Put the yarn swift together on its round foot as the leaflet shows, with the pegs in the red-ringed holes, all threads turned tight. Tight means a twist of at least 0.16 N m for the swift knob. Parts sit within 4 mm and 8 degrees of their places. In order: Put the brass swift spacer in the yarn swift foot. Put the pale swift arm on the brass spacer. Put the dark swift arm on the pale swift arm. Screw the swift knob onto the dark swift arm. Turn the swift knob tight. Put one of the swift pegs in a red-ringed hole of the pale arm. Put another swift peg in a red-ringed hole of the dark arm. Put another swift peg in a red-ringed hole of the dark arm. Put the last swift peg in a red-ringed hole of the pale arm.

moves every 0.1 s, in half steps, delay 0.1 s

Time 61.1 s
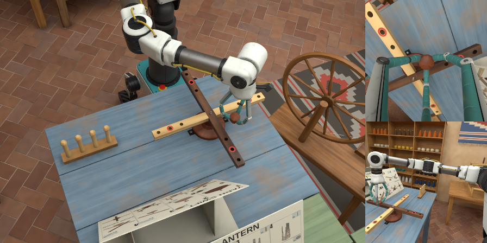C556 R558763429501600499451500413031t500480698i519512698m481512698e476701461

R447480530503454501500
R441490532503454501500
R439498533501456502500
R443510532501460502500
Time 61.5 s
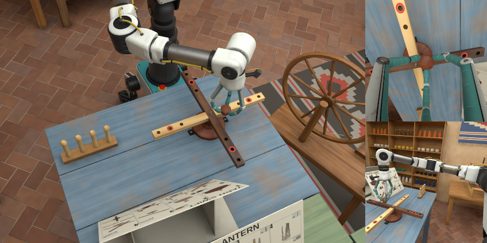C556 R549758434500600500475500403031t500480698i519512698m481512698e466700459

R451522529503466501500
R468528519503476501500
R484530509503484501500
hold
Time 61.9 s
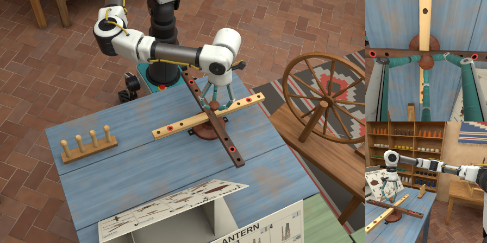C556 R540761439500600500496500400031t500480698i519512698m481512698e455702458

hold
R502506499
hold
hold
hold
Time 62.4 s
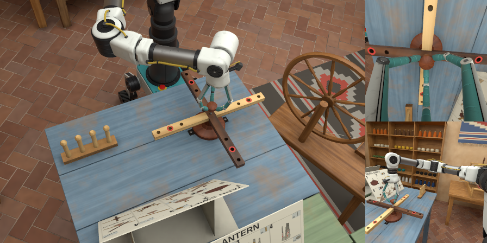C556 R539763440500600500499500400031t500480698i519512698m481512698e454703458

R504508501t500523493i467480485m533481485
R507514502
R507520502
R506522500
R504522499
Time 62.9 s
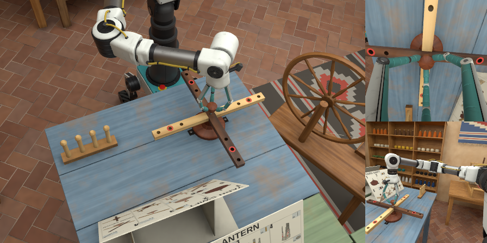C556 R539764440500600501499501400031t500479698i519512698m481511698e455704458

R504520499500508500500
R502516499500544500500
R504512499500586500500
R502506499500618500500
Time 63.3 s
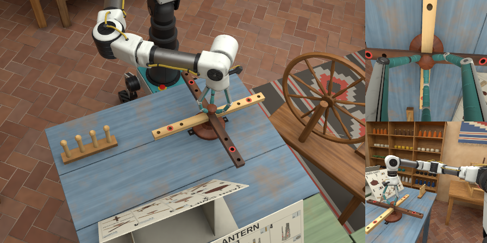C556 R539767440500600500493500400031t500479698i519512698m481511698e455705458

R504504499500632500500
R504504499500636500500
R504504499500638500500
R504504501500638500500
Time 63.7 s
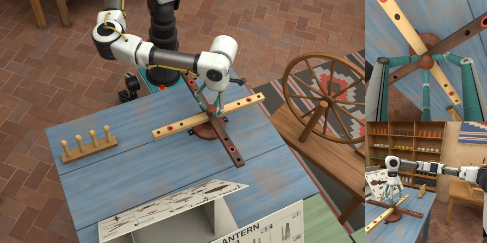C556 R539768440500600500430500428031t500479698i519511698m481512698e454706458

R504504501500638500500
R504504501500638500500
R504504499500638500500
R504504499500638500500
